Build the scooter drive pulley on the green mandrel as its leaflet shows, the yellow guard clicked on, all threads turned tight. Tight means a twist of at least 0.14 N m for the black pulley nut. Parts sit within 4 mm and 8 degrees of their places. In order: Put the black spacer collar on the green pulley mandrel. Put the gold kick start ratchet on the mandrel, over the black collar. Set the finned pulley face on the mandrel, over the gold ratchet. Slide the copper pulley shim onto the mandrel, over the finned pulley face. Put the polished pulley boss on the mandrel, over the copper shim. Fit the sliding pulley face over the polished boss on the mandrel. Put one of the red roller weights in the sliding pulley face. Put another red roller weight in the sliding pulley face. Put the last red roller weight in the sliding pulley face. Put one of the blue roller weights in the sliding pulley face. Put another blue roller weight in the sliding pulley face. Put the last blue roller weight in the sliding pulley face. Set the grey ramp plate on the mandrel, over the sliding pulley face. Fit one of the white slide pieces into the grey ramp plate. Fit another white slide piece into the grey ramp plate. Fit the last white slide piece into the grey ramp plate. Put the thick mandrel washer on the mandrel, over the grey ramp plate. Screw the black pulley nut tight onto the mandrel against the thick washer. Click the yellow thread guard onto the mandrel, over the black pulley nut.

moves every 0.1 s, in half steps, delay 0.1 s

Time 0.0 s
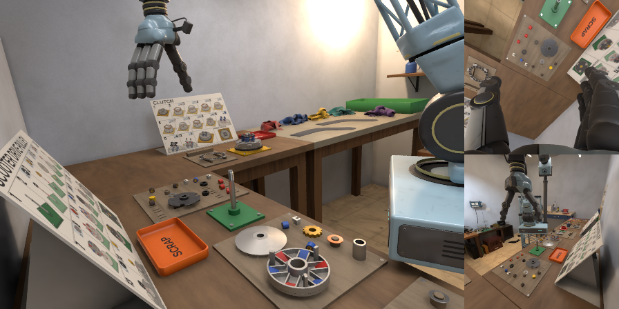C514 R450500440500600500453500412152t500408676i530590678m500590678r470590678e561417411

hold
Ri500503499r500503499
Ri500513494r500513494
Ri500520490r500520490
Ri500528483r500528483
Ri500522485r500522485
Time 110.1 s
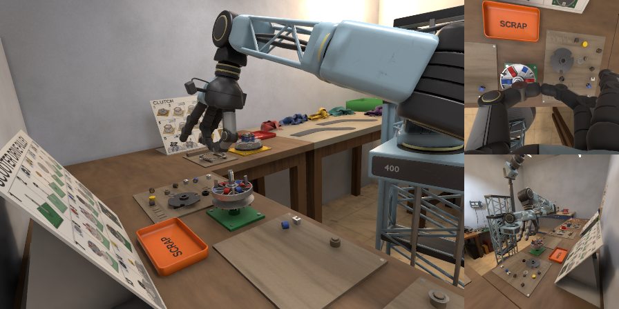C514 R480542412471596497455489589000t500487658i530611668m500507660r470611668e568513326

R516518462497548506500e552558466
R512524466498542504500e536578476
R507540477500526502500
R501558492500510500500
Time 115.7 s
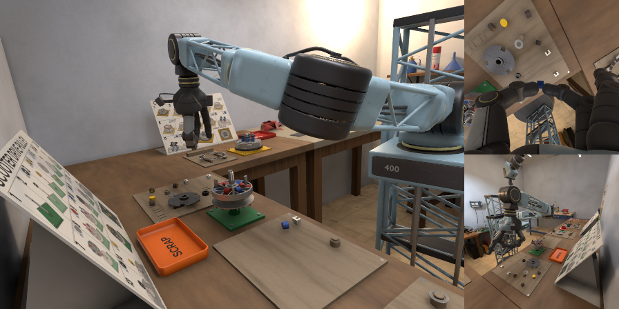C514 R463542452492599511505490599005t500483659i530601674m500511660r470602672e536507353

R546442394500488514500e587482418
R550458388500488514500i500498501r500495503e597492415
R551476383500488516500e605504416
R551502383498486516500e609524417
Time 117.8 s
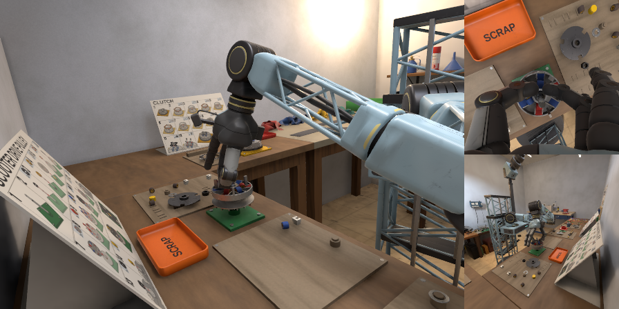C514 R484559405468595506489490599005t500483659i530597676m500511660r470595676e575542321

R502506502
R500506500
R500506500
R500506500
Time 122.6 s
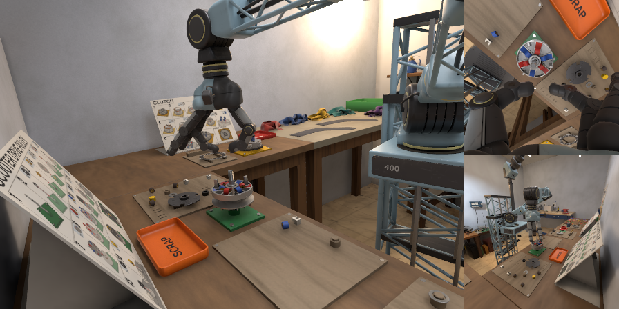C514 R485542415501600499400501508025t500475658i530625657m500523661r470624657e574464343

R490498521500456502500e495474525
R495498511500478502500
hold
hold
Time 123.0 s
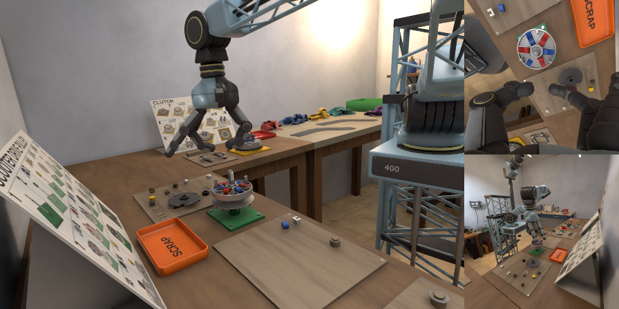C514 R484542418501600499401500487025t500475658i530625657m500523661r470624657e573460346

R502500500500500500500
hold
hold
hold
Re508478513
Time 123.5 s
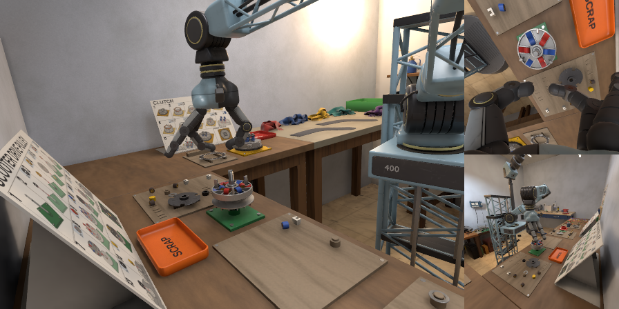C514 R484542418501600499401500487025t500475658i530625657m500523661r470624657e573460346

Re515454528
Re518444538
Re519444542
R500500500e517446544
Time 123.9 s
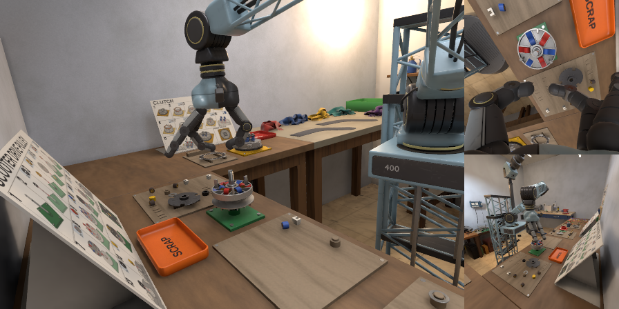C514 R484542418501600499401501487025t500475658i530625657m500523661r470624657e577449354

Re517450544
R500500500e515452545
Re513454547
Re513456547
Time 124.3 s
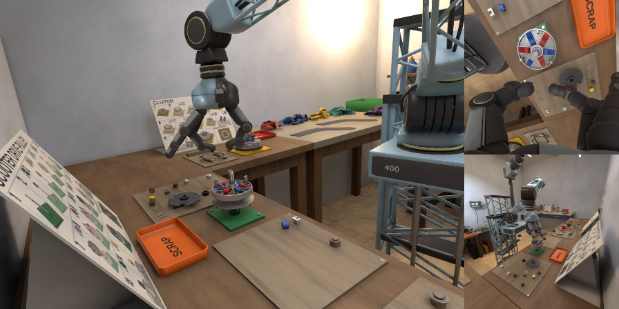C514 R484542418501600499401501487025t500475658i530625657m500523661r470624657e580439363

Re511460547
R500500500e512462549
Re510464549
Re508466549
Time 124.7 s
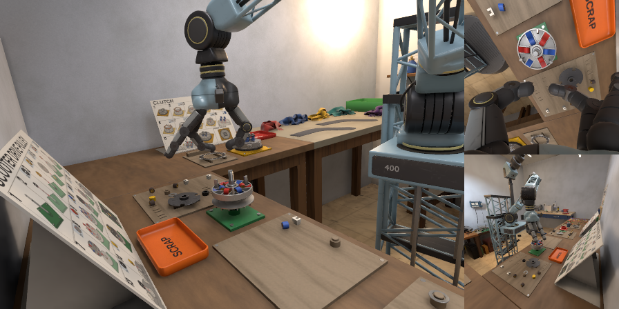C514 R484542418501600499401500487025t500475658i530625657m500523661r470624657e582431374

Re507468547
Re507472547
R500500500e505474548
Re505476546
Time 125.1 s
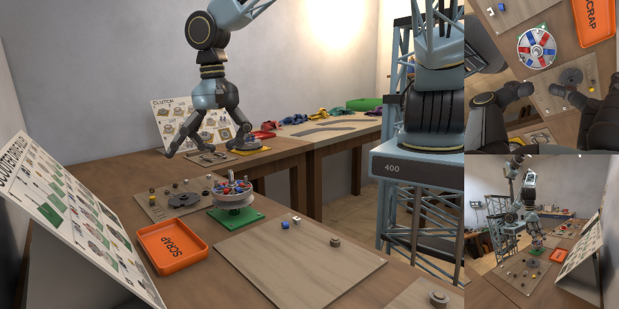C514 R484542418501600499401500487025t500475658i530625657m500523661r470624657e583425384

Re503478546
Re503480544
Re503482544
Re503484542
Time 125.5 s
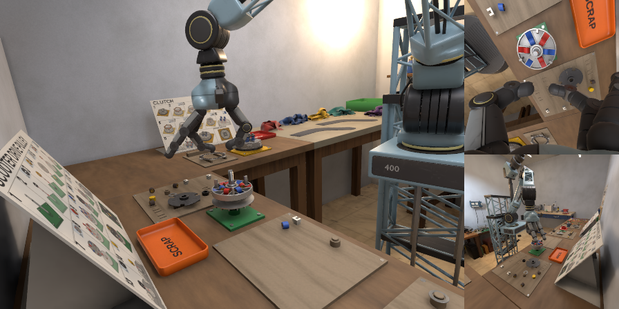C514 R484542418500600499401500487025t500475658i530625657m500523661r470624657e584421393

Re501486540
Re500486538
Re500488538
Re500490538
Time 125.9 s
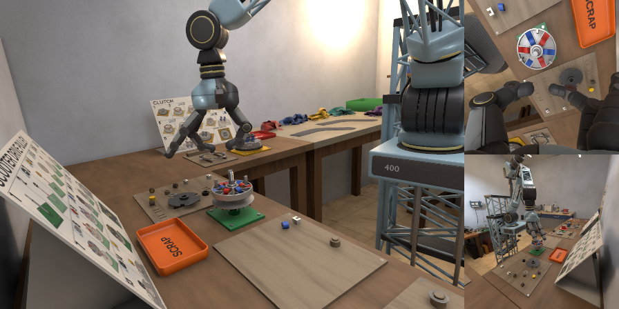C514 R484542418500600499401500488025t500475658i530625657m500523661r470624657e584418401

R500500500e500492536
Re498492532
Re498492532
Re497494530
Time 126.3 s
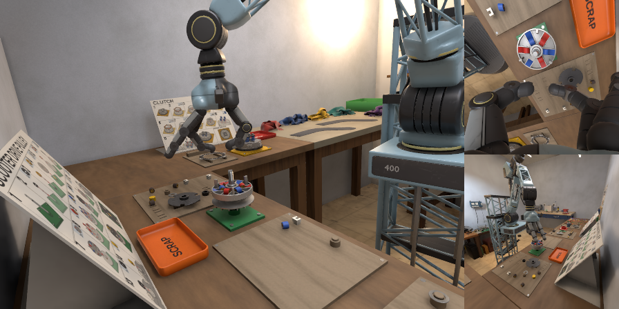C514 R484542418500600499401500487025t500475658i530625657m500523661r470624657e584416408

Re497494530
Re497494530
R500500500e497496528
Re497498527
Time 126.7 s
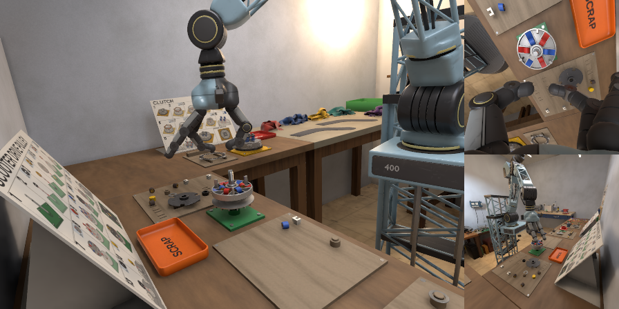C514 R484542418500600499401500488025t500475658i530625657m500523661r470624657e584415414

Re497498527
hold
hold
hold
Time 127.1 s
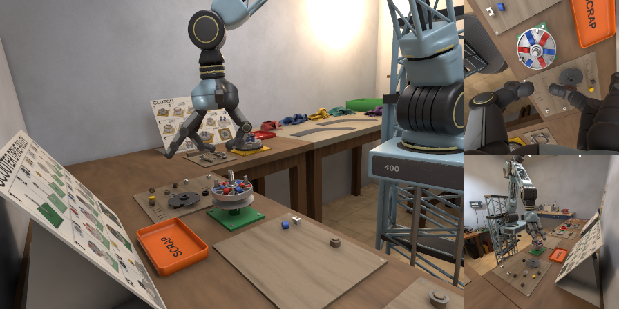C514 R484542418500600499401500488025t500475658i530625657m500523661r470624657e583414417

hold
R502498500500496500500
R507490495500486500500
R513482488500470500500
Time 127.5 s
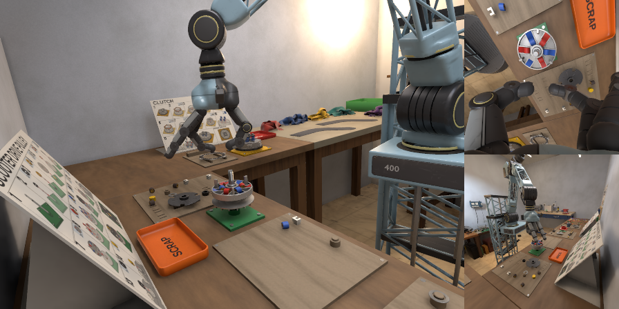C514 R485541417500600499401500483025t500475658i530625657m500523661r470624657e584414418

R520486480500448502500
R525496473498430502500
R531504470498420502500
R531510470498418500500
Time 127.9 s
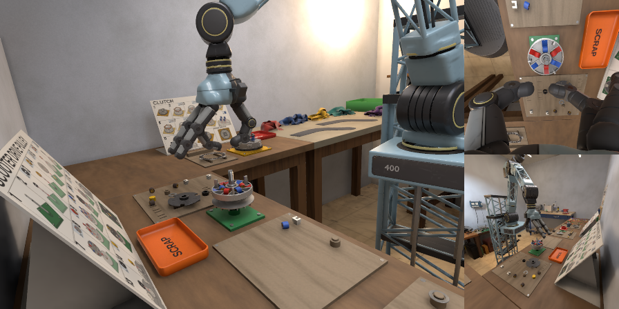C514 R490540412499600499420498440025t500475658i530625657m500523661r470624657e589412421

R531514468498420500500
R531516468496420500500
R531518470496420502500
R531518470496420500500
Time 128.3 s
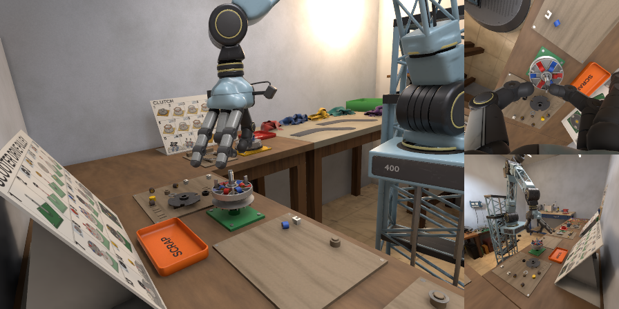C514 R496543406499600496467496406025t500475658i530625657m500523661r470624657e592411423

R529520469496420500500
R529524471496420498500
R531526470496418498500
R531526470496418498500
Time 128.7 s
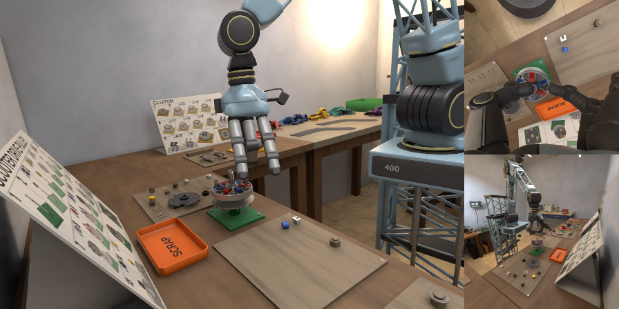C514 R503548399502600494526494404025t500475658i530625657m500523661r470624657e592411423

R531528468496420500500
R529530469496420498500
R529532469498420498500
R529536469498420498500
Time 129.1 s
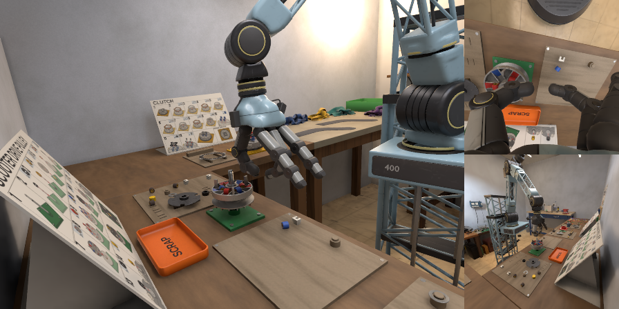C514 R508554393506600495571492430025t500475658i530625657m500523661r470624657e590411423

R531540468498420496500
R529544471498420496500
R529554471498422496500
R527560473500430498500e463518478
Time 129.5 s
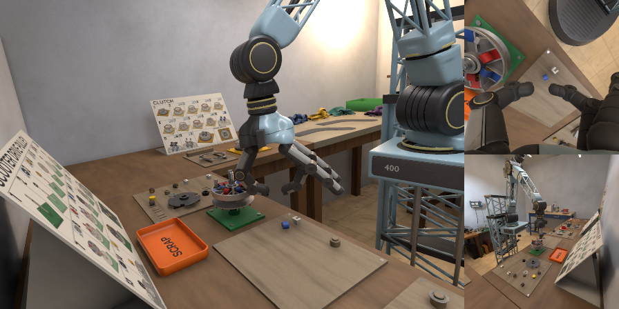C514 R515564386511599499599489488025t500475658i530625657m500523661r470624657e583414421

R518556480500452498500e465518476
R511546489500474500500
R506526497498490500500
R502510498
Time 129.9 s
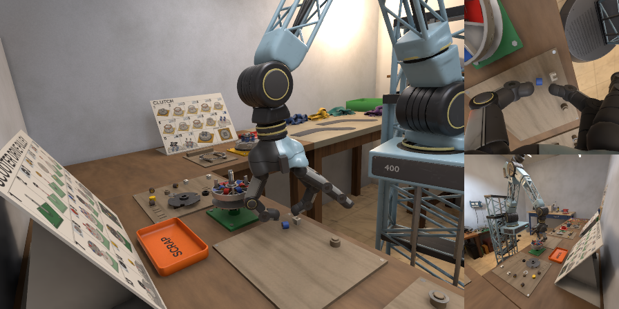C514 R518574383511599501599489513025t500475658i530625657m500523661r470624657e577417417

R500500500
hold
Rt500502500m500498500
R498504500500498500500t500505500m500494500
R496508498
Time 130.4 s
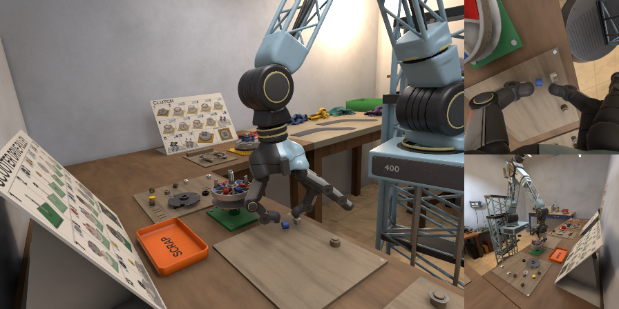C514 R518574383511599501599489513023t500475658i530625657m500522661r470624657e576417417

R498510498t500505500m500494500
R500510500m500494500
R500508500t500503500m500494500
Rt500504499m500494499
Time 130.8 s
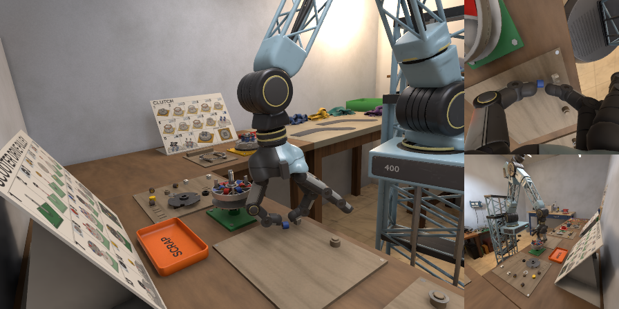C514 R518576383511599501598489514011t500480658i530625657m500514661r470624657e575418417

R500500500t500504499m500494499
Rt500505500m500495500
Rt500501499i500499501m500497498
Rt500502498i500496504m500494496r500496503
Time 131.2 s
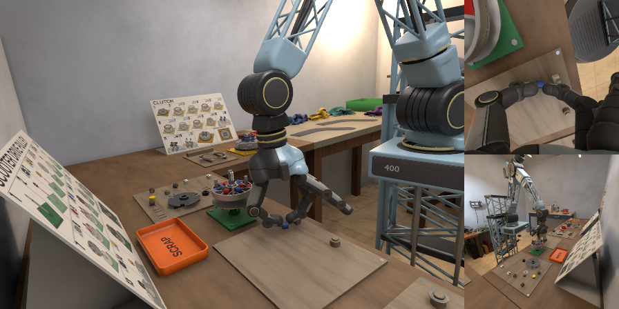C514 R518576383511599501598489514005t500483659i530625657m500511662r470624657e575418417

Rt500504496i500493506m500491494r500493506
Ri500493506m500492495r500492506
Rt500506497i500492506m500491495r500492506
R500498500i500492506r500492506
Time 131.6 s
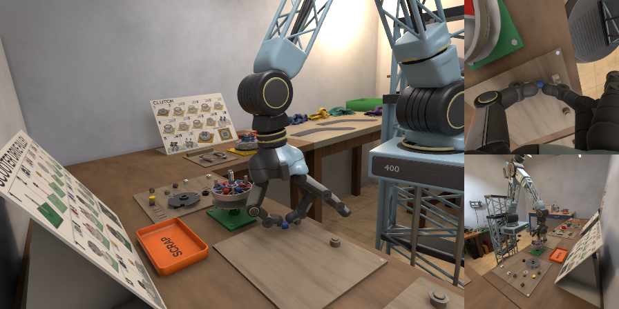C514 R518577383511599501598489514005t500482658i530618663m500511661r470617663e575418417

R500484500i500492506r500492505
R500464500i500492505r500492505
R498436502502502502500i500492505r500492505
R495414507i500492505r500492505
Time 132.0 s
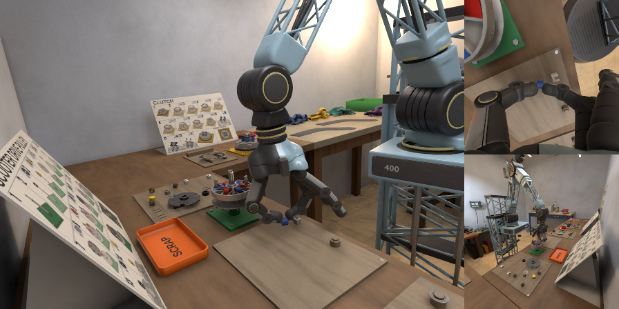C514 R518571383511599501598489514005t500482658i530608670m500511661r470607669e580416418

R487398513506508499500i500492504r500492504
R477392525508514499500r500491504
R464394536512520499500
R455400547516526500500i500495502r500496502
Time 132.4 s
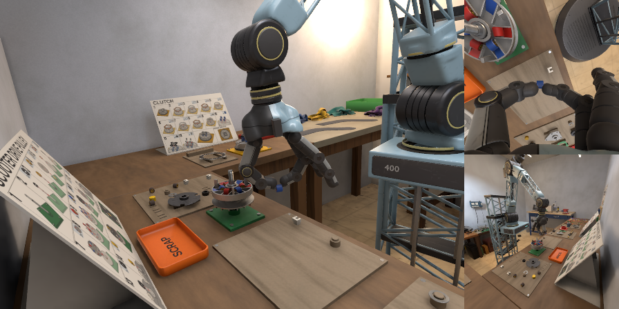C514 R514550387510599505599489506005t500482658i530599674m500511661r470597674e592411423

R444414557522532498500
R435430566524538495500
R426466573526542495500
R424504575527542493500
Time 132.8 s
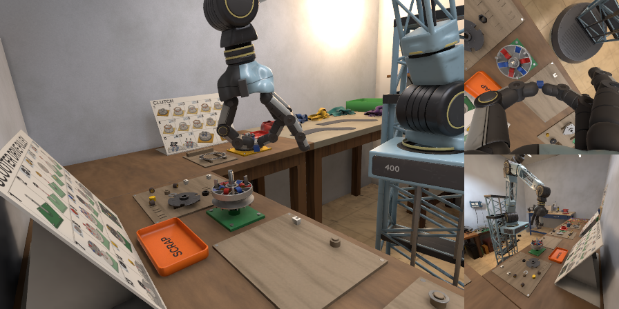C514 R502532400514598516597489480005t500482658i530595676m500511661r470595676e587413422

R442558557521530494500
R466596534514518496500
R488604515506508499500
R496592504
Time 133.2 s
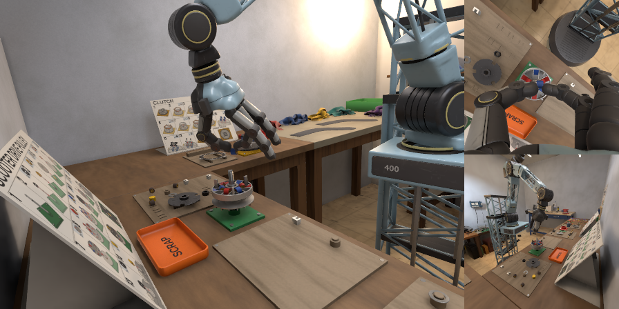C514 R492545410522594524591489460005t500482658i530595676m500511661r470595676e570420418

R500568502
R500544500
R500520498
hold
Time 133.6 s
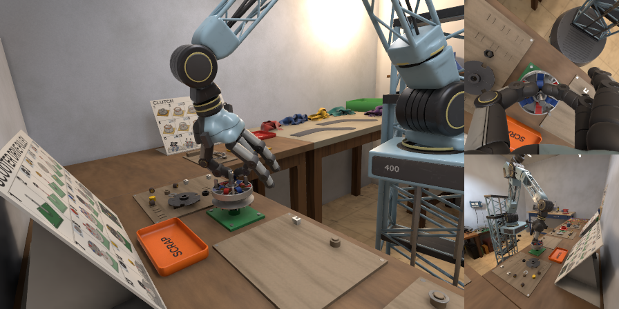C514 R492558410522594524591489460005t500482658i530595676m500511661r470595676e565423417

R502500500
hold
hold
R502502498500502500500
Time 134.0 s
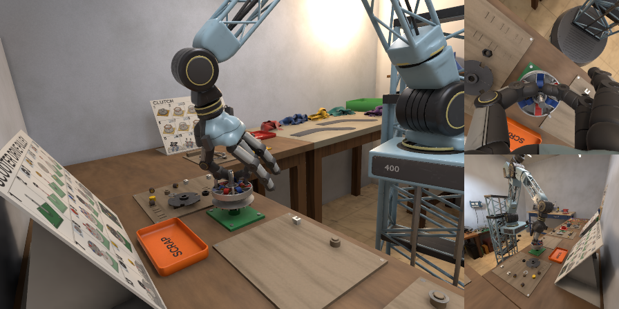C514 R492558410522594524591489460005t500482658i530595676m500511661r470595676e566423417

R504504498
R502506498500502500500
R500506498
R500506500
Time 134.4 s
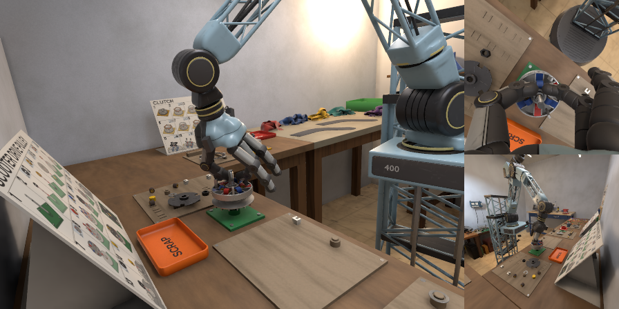C514 R492559410522594524590489459005t500482658i530595676m500511661r470595676e565423417

R500506500
hold
hold
hold
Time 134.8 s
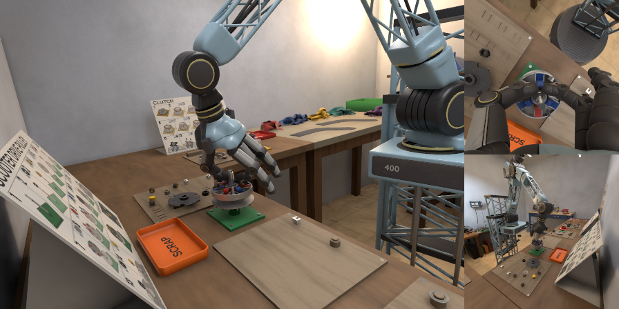C514 R492560410522595524590489459005t500482658i530595676m500511661r470595676e565424417

hold
Rt500504498m500493496
Rt500501499m500498499
R500500500t500499500m500501500
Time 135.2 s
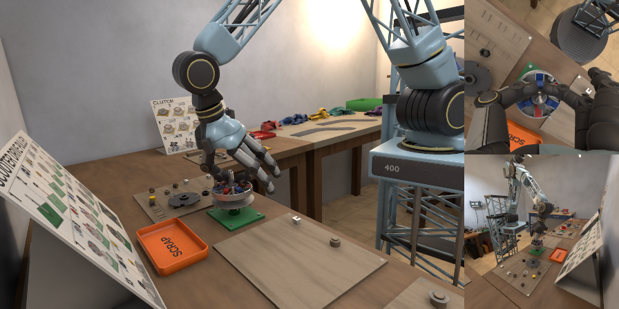C514 R492560410522595524590489459005t500482658i530595676m500511661r470595676e565424417

R500496500
R500482500t500498500m500501500
R500464500500502500500t500498500i500502499m500502500r500502499
R493444505498516500500t500496500i500514493m500507500r500514493
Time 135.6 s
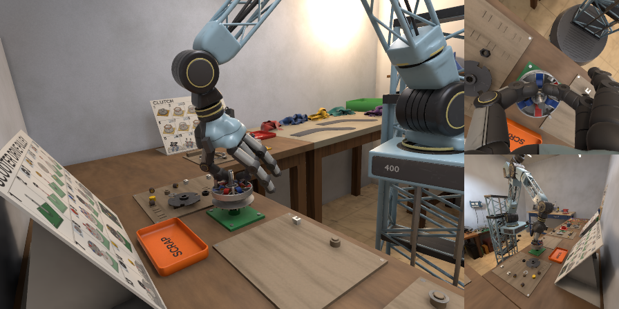C514 R492558410522595524590489459007t500481658i530595676m500512661r470595676e567422417

R483436510498534502500t500493500i500520489m500510499r500517491
R472450515496552504500t500490500i500519488m500511499r500520488e506496499
R468472518497566506500t500489500i500515489m500511499r500517488e494504497
R464490518497572508500t500491501i500511491m500509500r500512491e484508504
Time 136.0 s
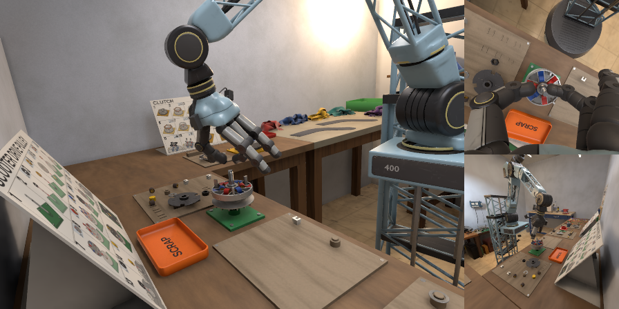C514 R488546412525596515575490435025t500474658i530615665m500522660r470614665e568421418

R462498522497574508500t500496500r500507494e484508504
R464502520497574508500t500499500i500504497e488508497
R464506518499574510500i500502498r500502498
R464510520501574510500
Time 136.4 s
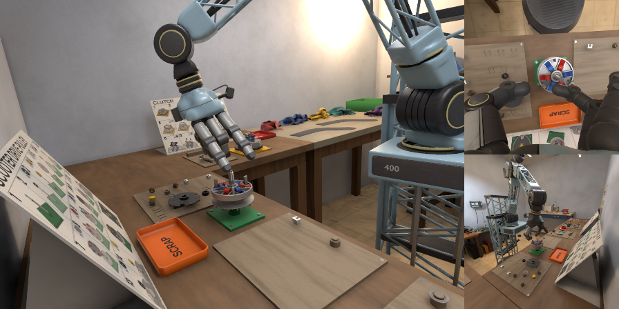C514 R480546415524597500531492405038t500468658i530625657m500529660r470623658e565423418

R464514520503576510500
R464516518503576510500i500505496e493504505
R464518516505576509500i500505496e492504501
R464520518507574509500
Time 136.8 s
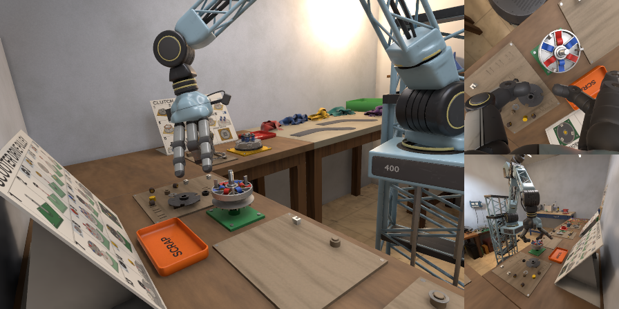C514 R472549419514599491476495403038t500468658i530621660m500529660r470624657e563425419

R464526516507574509500
R464530516509576507500
R464530516509576505500
R463536514511574505500
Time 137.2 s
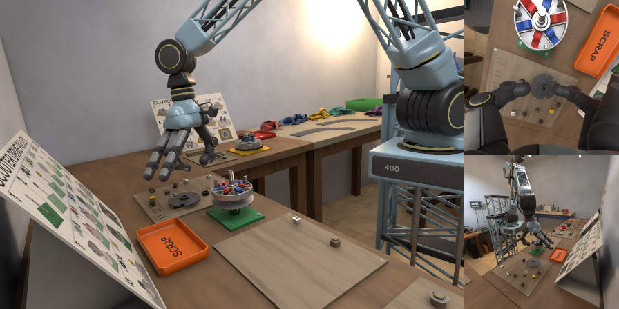C514 R464555423505600491428497431038t500468658i530625657m500529660r470624657e559428414

R464542516510574503500
R463550514510570503500
R465558514510566501500
R479558508506546501500e463542460
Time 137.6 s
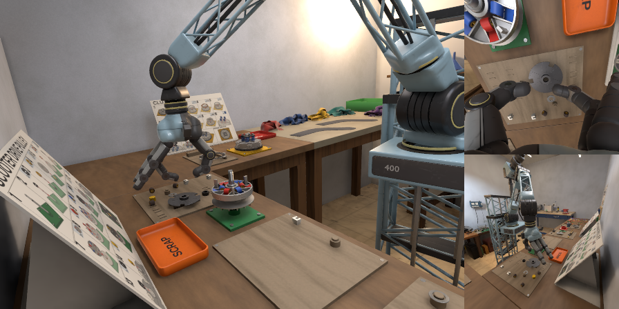C514 R456564426500600497403500477038t500468658i530625657m500529660r470624657e551436406

R489550505504524502500e473530475
R496528500502508502500e487516489
hold
R500500500500500500500
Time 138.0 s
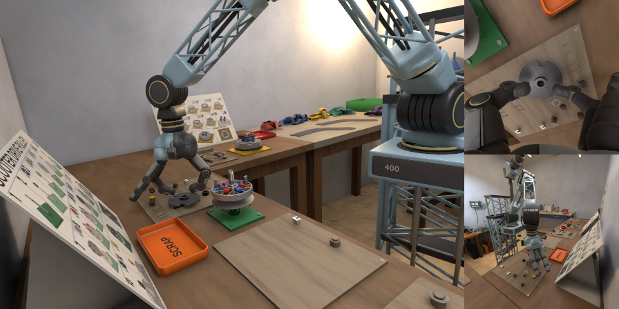C514 R454573427500600500400500494038t500468658i530625657m500529660r470624657e547440402

hold
Rt500501500m500499500
R502502500t500505500m500496500
R502506500m500495500
